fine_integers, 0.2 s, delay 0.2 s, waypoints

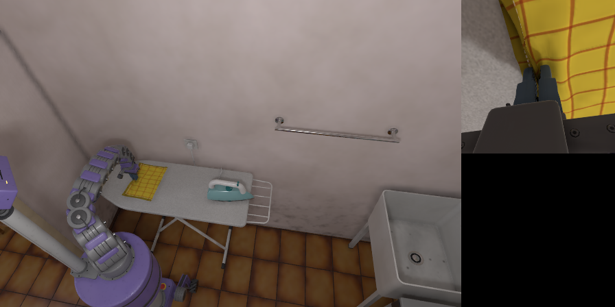R 595 193 906, 0 0 -100, -2 -100 0, 8. Base. Camera -303 -653 2419, 61 14 -78, 18 -98 -3
59501,19338,90588,31387,-266,27,788,0,0,0

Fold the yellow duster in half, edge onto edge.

59969,17809,94380,31369,-267,-20,823,12,-8,3
